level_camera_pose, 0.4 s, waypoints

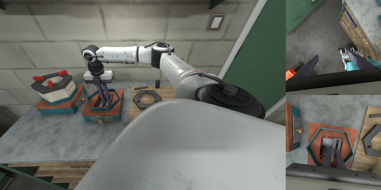R -220 435 470, 0 100 0, 100 0 3, 13. L -391 96 -228, 0 100 0, 47 0 88, 128. Base. Head -62 41. Camera 1351, 0 66 75, 100 0 0
R445609368500600500600500503013 L402524193500600500547500588128 B500500500 E500500

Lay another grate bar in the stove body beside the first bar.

R445611368500600500600500502000
